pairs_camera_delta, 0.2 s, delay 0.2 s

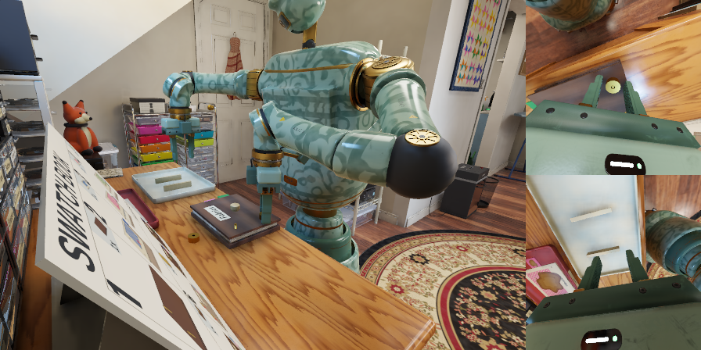R -262 -65 862, -2 95 31, 79 -17 59, 44. L 5 90 612, -3 95 30, 9 31 -95, 38. Base. Camera 317, 2 -95 -31

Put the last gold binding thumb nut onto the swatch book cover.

R: position x=-1 y=+0 z=+0 | L: position x=-1 y=+2 z=+0 rotation rx=+1.9 ry=-46.8 rz=-14.9 grip=+1 | base forward=+0 left=+0 turn_left=+0.0
